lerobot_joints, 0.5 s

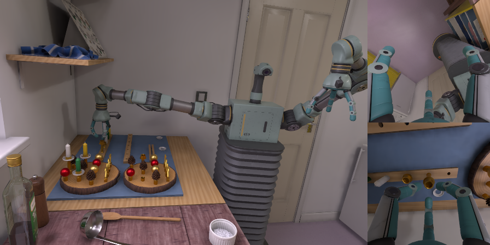R joints 124 67 79 34 32 108 66, 105 -847 128, 0 -1 -100, 92 -39 1, 35, tips 0 -25 147, 22 13 147, -22 12 147. L joints 142 29 -103 82 -100 139 -88, 421 165 418, 0 0 -100, 0 -100 0, 142, tips 0 82 147, 71 -41 147, -71 -41 147. Torso joints 343. Base. Camera 1285 -412 568, -96 1 -27, -1 100 8
{"right_j1.pos": 123.9, "right_j2.pos": 66.8, "right_j3.pos": 78.6, "right_j4.pos": 34.3, "right_j5.pos": 32.3, "right_j6.pos": 107.6, "right_j7.pos": 66.5, "right_grip.pos": 24, "right_thumb_x.pos": 0.0, "right_thumb_y.pos": -25.2, "right_thumb_z.pos": 147.0, "right_index_x.pos": 22.1, "right_index_y.pos": 12.9, "right_index_z.pos": 147.1, "right_middle_x.pos": -21.6, "right_middle_y.pos": 12.4, "right_middle_z.pos": 146.7, "left_j1.pos": 141.9, "left_j2.pos": 28.6, "left_j3.pos": -103.4, "left_j4.pos": 81.8, "left_j5.pos": -100.0, "left_j6.pos": 139.4, "left_j7.pos": -88.4, "left_grip.pos": 100, "left_thumb_x.pos": 0.0, "left_thumb_y.pos": 82.0, "left_thumb_z.pos": 146.6, "left_index_x.pos": 71.1, "left_index_y.pos": -41.1, "left_index_z.pos": 146.5, "left_middle_x.pos": -71.1, "left_middle_y.pos": -41.0, "left_middle_z.pos": 146.5, "t1.pos": 343.3, "forward.pos": 0.0, "left.pos": 0.0, "turn_left.pos": 0.0}

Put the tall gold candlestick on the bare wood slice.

{"right_j1.pos": 119.8, "right_j2.pos": 66.0, "right_j3.pos": 87.1, "right_j4.pos": 39.4, "right_j5.pos": 33.3, "right_j6.pos": 99.4, "right_j7.pos": 68.4, "right_grip.pos": 24, "right_thumb_x.pos": 0.0, "right_thumb_y.pos": -25.2, "right_thumb_z.pos": 147.0, "right_index_x.pos": 22.3, "right_index_y.pos": 12.8, "right_index_z.pos": 147.1, "right_middle_x.pos": -21.9, "right_middle_y.pos": 12.1, "right_middle_z.pos": 146.8, "left_j1.pos": 141.9, "left_j2.pos": 28.7, "left_j3.pos": -103.4, "left_j4.pos": 81.9, "left_j5.pos": -100.0, "left_j6.pos": 139.3, "left_j7.pos": -88.3, "left_grip.pos": 100, "left_thumb_x.pos": 0.0, "left_thumb_y.pos": 82.0, "left_thumb_z.pos": 146.6, "left_index_x.pos": 71.1, "left_index_y.pos": -41.1, "left_index_z.pos": 146.5, "left_middle_x.pos": -71.1, "left_middle_y.pos": -41.0, "left_middle_z.pos": 146.5, "t1.pos": 343.5, "forward.pos": 0.0, "left.pos": 0.0, "turn_left.pos": 0.0}
